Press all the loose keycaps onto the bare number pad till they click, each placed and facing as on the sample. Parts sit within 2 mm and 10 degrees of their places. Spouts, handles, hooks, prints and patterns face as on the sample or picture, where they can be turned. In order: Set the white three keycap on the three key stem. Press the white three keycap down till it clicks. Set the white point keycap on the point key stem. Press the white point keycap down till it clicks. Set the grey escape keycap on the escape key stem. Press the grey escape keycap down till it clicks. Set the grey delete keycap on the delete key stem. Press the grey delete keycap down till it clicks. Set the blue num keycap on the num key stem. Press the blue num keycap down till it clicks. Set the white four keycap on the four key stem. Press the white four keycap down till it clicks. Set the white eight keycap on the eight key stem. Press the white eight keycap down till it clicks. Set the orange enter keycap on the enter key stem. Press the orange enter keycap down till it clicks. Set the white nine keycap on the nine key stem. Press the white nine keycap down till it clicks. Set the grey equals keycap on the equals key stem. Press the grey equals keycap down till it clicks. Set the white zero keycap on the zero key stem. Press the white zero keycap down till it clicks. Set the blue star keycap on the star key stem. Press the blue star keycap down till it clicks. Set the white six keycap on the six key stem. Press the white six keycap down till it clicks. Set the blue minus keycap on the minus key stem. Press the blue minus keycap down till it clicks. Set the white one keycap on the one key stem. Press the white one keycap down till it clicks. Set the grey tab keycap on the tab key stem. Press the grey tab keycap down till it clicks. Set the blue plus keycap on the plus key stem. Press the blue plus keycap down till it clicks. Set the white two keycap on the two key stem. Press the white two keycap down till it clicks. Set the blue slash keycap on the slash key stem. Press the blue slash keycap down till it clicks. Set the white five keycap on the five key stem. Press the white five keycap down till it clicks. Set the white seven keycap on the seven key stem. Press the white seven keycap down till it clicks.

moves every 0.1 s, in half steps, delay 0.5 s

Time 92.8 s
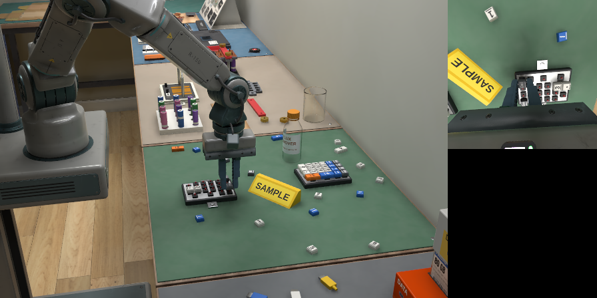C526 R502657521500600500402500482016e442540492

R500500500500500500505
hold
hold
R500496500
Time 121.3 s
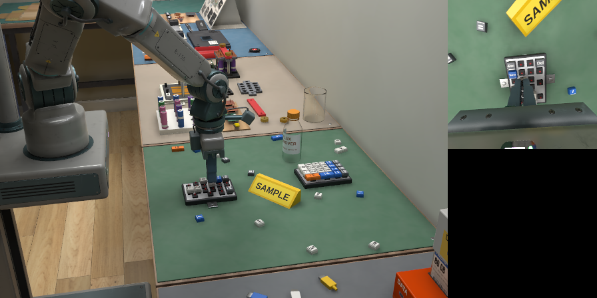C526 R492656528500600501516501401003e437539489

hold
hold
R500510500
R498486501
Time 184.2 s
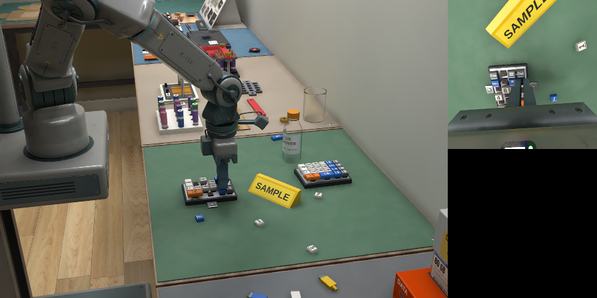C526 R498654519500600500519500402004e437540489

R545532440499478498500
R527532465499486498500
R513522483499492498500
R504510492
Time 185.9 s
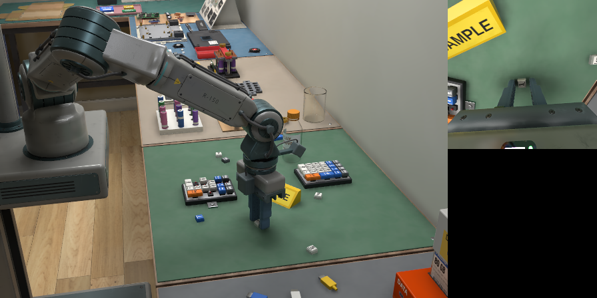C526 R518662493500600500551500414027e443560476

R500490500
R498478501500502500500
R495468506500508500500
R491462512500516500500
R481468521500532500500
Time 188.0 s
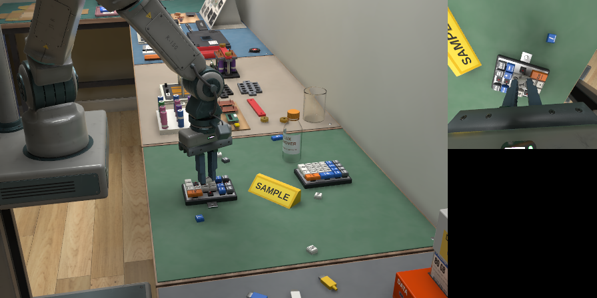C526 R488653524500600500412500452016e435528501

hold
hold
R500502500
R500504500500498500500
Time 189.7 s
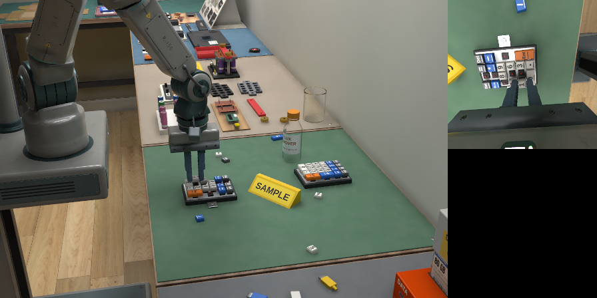C526 R482656531500600500402500482016e436527504

R500500500500500500505
hold
hold
hold
hold
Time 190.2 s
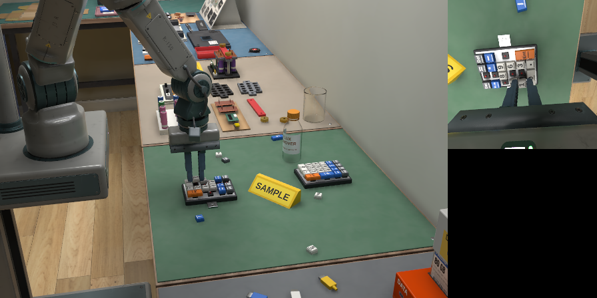C526 R483657531500600500402500482016e437527504

R500496500
R500490500500500500486
hold
hold
hold
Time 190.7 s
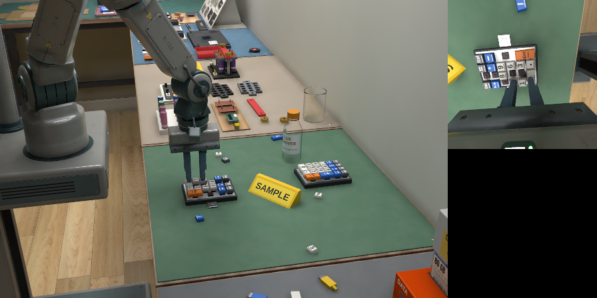C526 R483657531500600500402500482021e437527504

R500502500
R500508500
R500518500
R498526501e520520483
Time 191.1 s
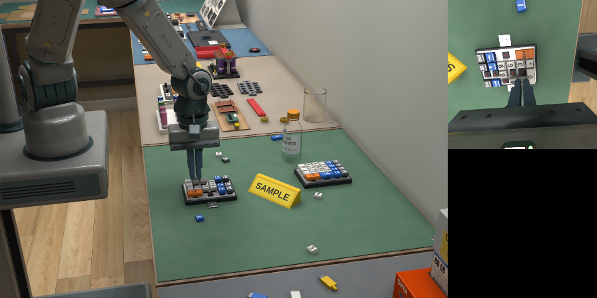C526 R483655531500600500402500482004e435527505

R498532501e523528473
R498534501
hold
hold
R498508501
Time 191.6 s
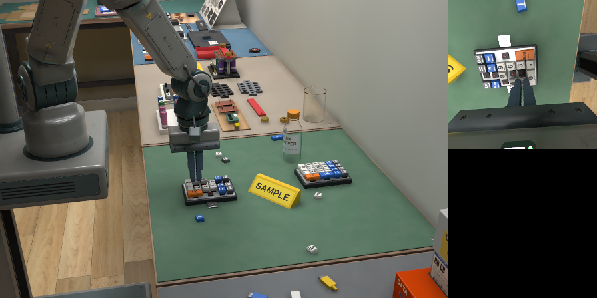C526 R483657531500600500402500482004e437527504

R498486501
R503478508501496502500
R509480518500494500523
R520492537500490500500
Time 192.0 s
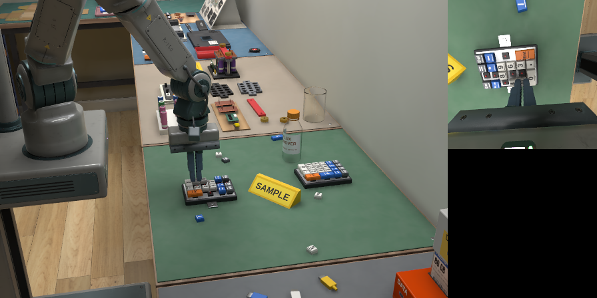C526 R483657531501600499402501482004e437529502

R528496559500484500500
R535498578500476500500
R544498590500472500500
R547500594500472500500
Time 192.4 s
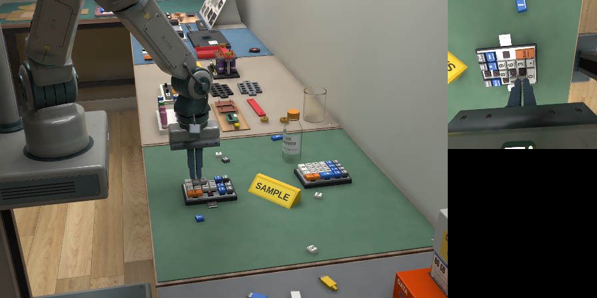C526 R483655531500600500402500482004e435528502

R545504591500474500500
R536518575500478500500
R526530555502484499500
R515530534502490499500
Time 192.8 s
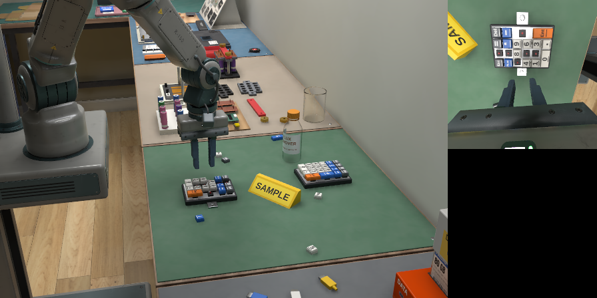C526 R487653541500600500404500472027e442530505

R507522517
R503512508500498500500
hold
hold
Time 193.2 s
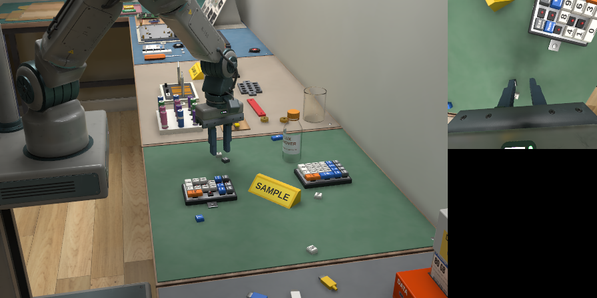C526 R497654562500600499412499452027e456536512

hold
R500508497
R502516496
R500516497
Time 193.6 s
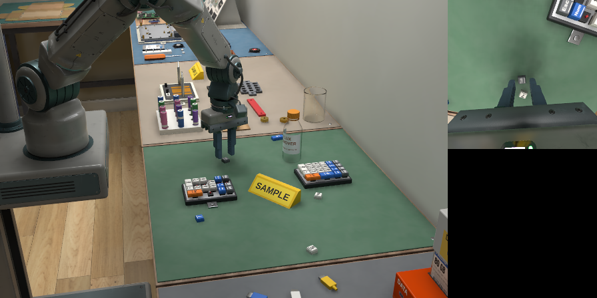C526 R499659567500600500415500448027e462540514

R502510499e507514490
R500506500e505516484
R502504499500500500485e504514485
Re501508492
R500500500
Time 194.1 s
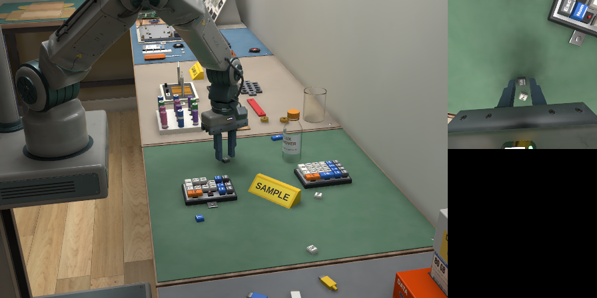C526 R500661566500600500415500448027e463541514

hold
R500498500500500500495
R500490500
R499478498
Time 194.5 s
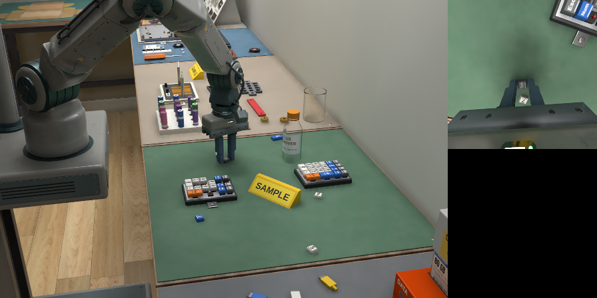C526 R500663566500600500415500448016e464544512

R498468491500502500500
R500462480500506500500
R502466462500512500500
R502476442500518500500
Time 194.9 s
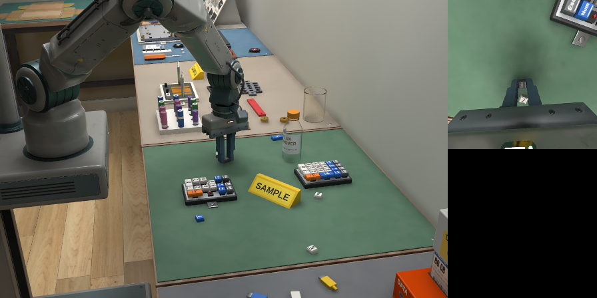C526 R500662566500600500415500448016e464545512

R502488422500522500500
R501496407500526500500
R500498403500528500500
R501500407500528500500
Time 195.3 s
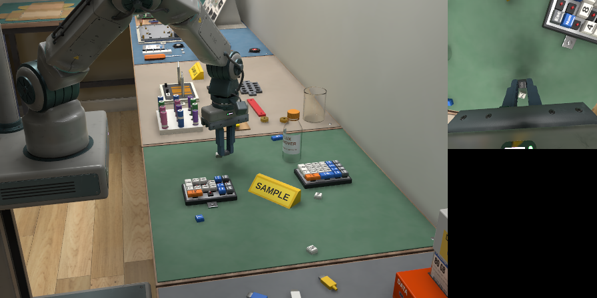C526 R500655563500600500413500450016e460541510

R500506423500524500500
R502512442500518500500
R501510464
R501508482498504501500
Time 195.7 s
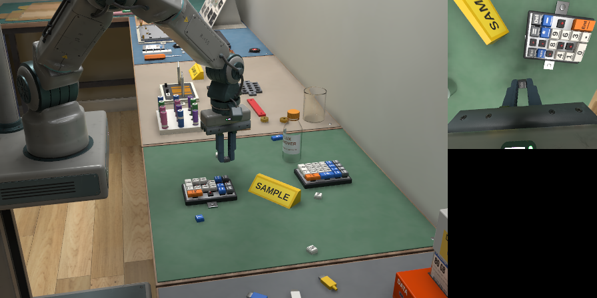C526 R500653546500600500406500466016e451538503

hold
R500502500
hold
hold
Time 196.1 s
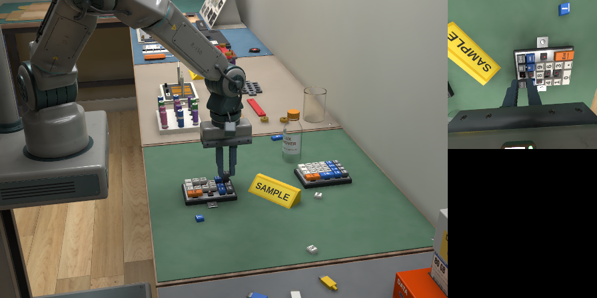C526 R501654531500600501402500482016e444538496

R500500500
R500502500
R500506500
R500508500
hold
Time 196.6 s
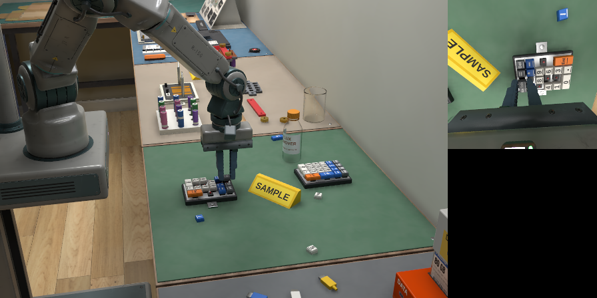C526 R501655529499600500402499482016e444539495

hold
hold
R500500500499500498510
R500500500499500498505
hold
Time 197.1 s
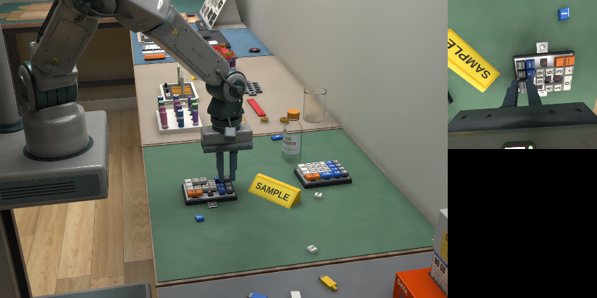C526 R501656529500600500402500482016e445539495

hold
hold
hold
R500496500
R500490500500500500486
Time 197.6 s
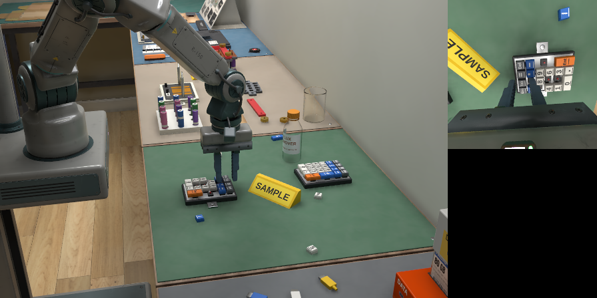C526 R501656529500600500402500482026e445539495

hold
hold
R500500500
R500502500
R500508500
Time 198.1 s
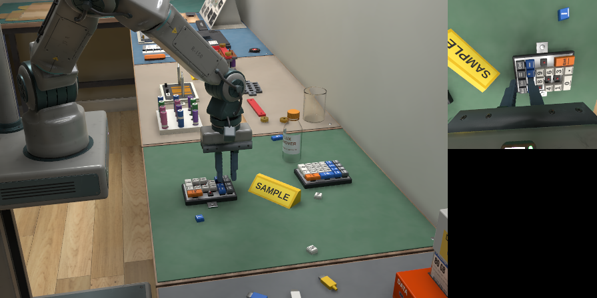C526 R501656529500600500402500482021e444539495

R500518500
R500528500
R500536500
R499538498501500502500
hold
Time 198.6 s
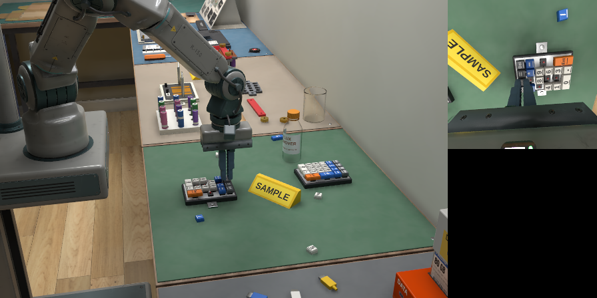C526 R501655529500600500402500482004e444538495

hold
R499508498
R498486501
R500478510
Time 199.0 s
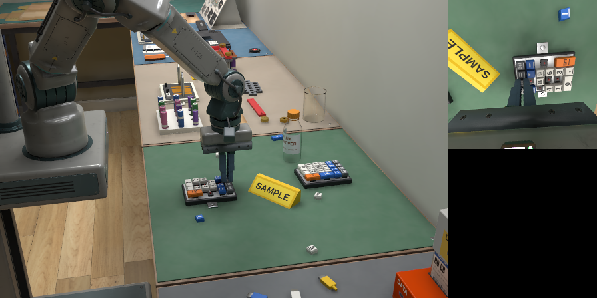C526 R501657529501600499402501482004e445539496

R502480523500498500540
R508492544500496500540
R513496568500496500536
R518498591500494500500
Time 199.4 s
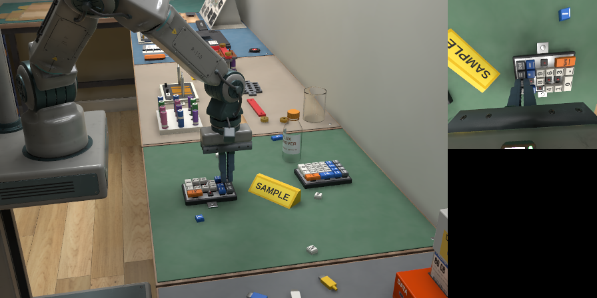C526 R501656529500600500402500482004e445539495

R527498607500492500500
R535500611500492500500
R541500609500492500500
R547502607500492500500
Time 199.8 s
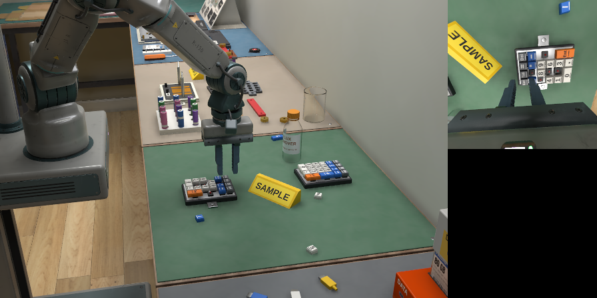C526 R501653534500600500402500481040e445538498

R554500604502494499500
R559500600502492499500
R564500597500492500500e564560547
R569502591500492500500e563566548
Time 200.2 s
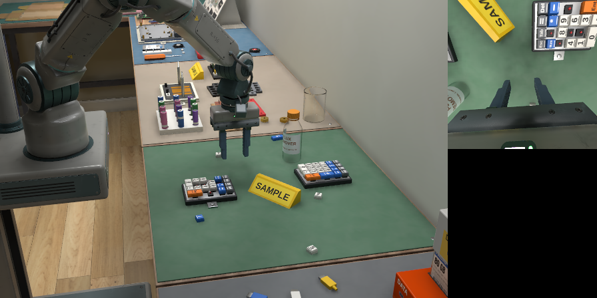C526 R507653556500600500403500476044e457540508

R571506582500494497500e553558558
R559518566500494497500
R546530548
R530530527500496500500
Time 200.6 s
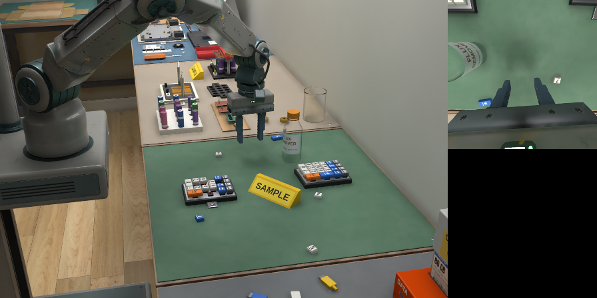C526 R516653576500600500404500471044e470547521

R515522514
R506510505
hold
hold
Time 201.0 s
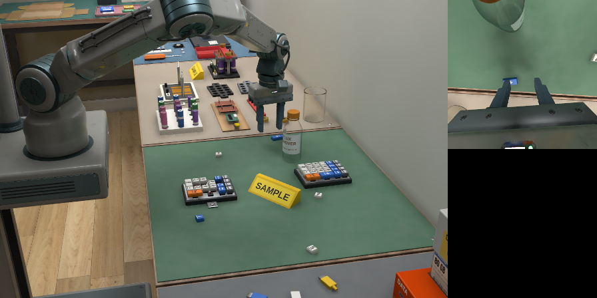C526 R531654596500600500406500466044e482560532

R499500498
R500502497
R500508497
R502514496
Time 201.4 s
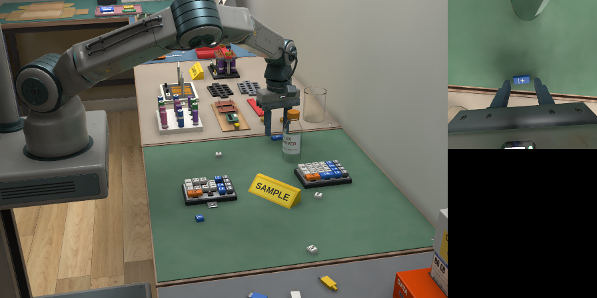C526 R536659600499600500407499464044e486566537

R502514499
R502512499
hold
R500502500500500500484
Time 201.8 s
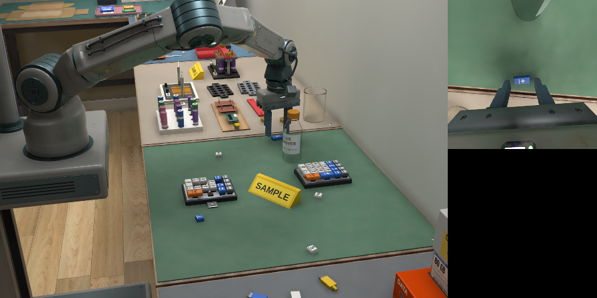C526 R536659600500600500407500464044e486566536

hold
hold
hold
R500498500500500500495
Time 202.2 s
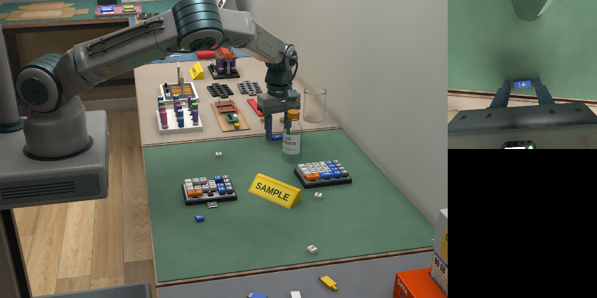C526 R536662599500600500407500464044e486567536

R500490500
R499478498
R494468495500494500500
R486462488500484500500
R475468473500468500500
R463476460500450500500
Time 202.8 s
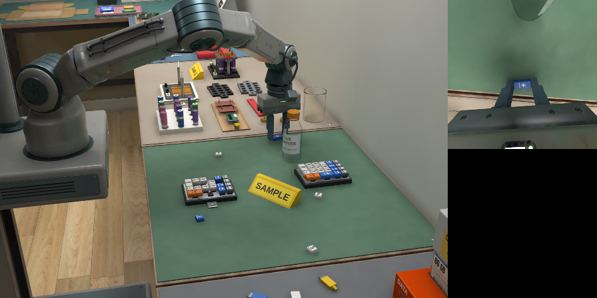C526 R536662600500600500407500464034e486567537

R453486443501434502500
R446494433501422502500
R445498426501418502500
R447498425500416500500
